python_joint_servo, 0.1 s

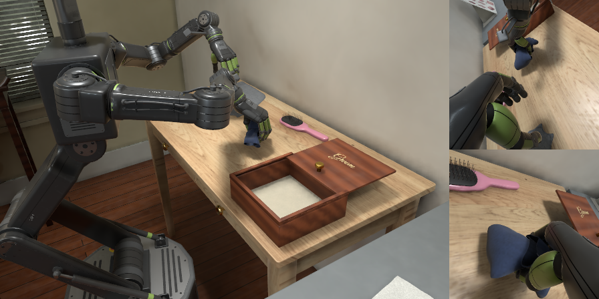R joints 82 14 -95 92 -134 93 -75, 527 -25 53, -1 0 -100, 91 -42 -1, 11, tips 15 36 123, 21 63 125, 4 63 125, -13 60 122, -28 61 109. L joints 53 51 -29 100 92 -92 -32, 464 244 171, -1 0 -100, -34 94 1, 60, tips 15 -9 124, 21 -84 125, 4 -85 125, -13 -85 122, -28 -87 109. Torso joints 352. Base. Camera 252 -1089 647, 13 85 -51, 98 -18 -6
right.servo_j([1.434, 0.251, -1.657, 1.614, -2.331, 1.618, -1.311])
right.gripper.move(0.011)
right.move_thumb(0.015, 0.036, 0.123)
right.move_index(0.021, 0.063, 0.125)
right.move_middle(0.004, 0.063, 0.125)
right.move_ring(-0.013, 0.060, 0.122)
right.move_little(-0.028, 0.061, 0.109)
left.servo_j([0.924, 0.886, -0.504, 1.750, 1.602, -1.606, -0.557])
left.gripper.move(0.060)
left.move_thumb(0.015, -0.009, 0.124)
left.move_index(0.021, -0.084, 0.125)
left.move_middle(0.004, -0.085, 0.125)
left.move_ring(-0.013, -0.085, 0.122)
left.move_little(-0.028, -0.087, 0.109)
torso.move(0.352)
base.move(0.000, 0.000, 0.000)

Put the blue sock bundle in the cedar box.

right.servo_j([1.502, 0.307, -1.618, 1.678, -2.270, 1.646, -1.365])
right.gripper.move(0.000)
right.move_thumb(0.016, 0.047, 0.119)
right.move_index(0.021, 0.053, 0.122)
right.move_middle(0.005, 0.059, 0.123)
right.move_ring(-0.013, 0.057, 0.121)
right.move_little(-0.028, 0.059, 0.109)
left.move_ring(-0.013, -0.084, 0.121)
